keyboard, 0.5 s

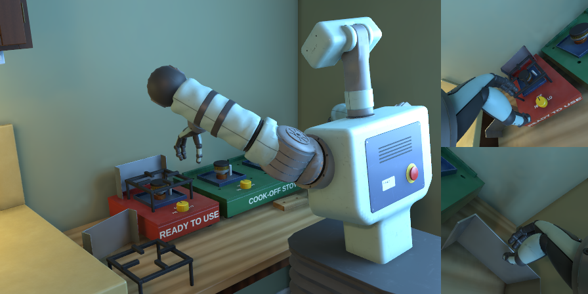R 394 612 2022, -5 99 11, -38 -12 92, 18, tips 13 25 105, 20 56 105, 5 55 105. L -110 461 1463, 0 100 0, 77 0 -64, 50, tips 13 -8 104, 20 -71 105, 6 -71 106. Base. Camera 724, -1 28 96, 100 4 0

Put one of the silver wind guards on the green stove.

R> f7 x17 thumb 0 7 0 index 0 -6 0 middle 0 -7 0 L> x1
